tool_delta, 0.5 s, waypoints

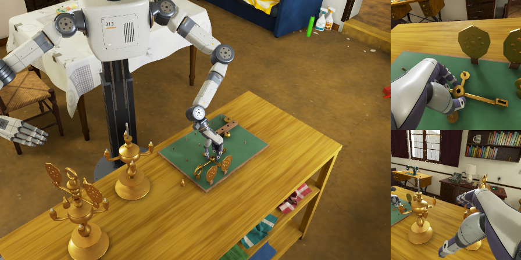R -533 978 1047, 65 72 24, 70 -44 -56, 96, tips 15 -12 123, 21 106 124, 4 106 125, -13 107 122, -28 104 102. L 137 1304 1278, -6 92 -38, -99 0 16, 13, tips 15 -25 125, 15 -64 126, 7 -43 74, -10 -40 65, -22 -39 59. Base. Camera 2156, 3 66 75, 100 -4 0

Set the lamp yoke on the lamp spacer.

L508500483500500500487t501487496i502513496m500500495r500500495l501500496 B500500500
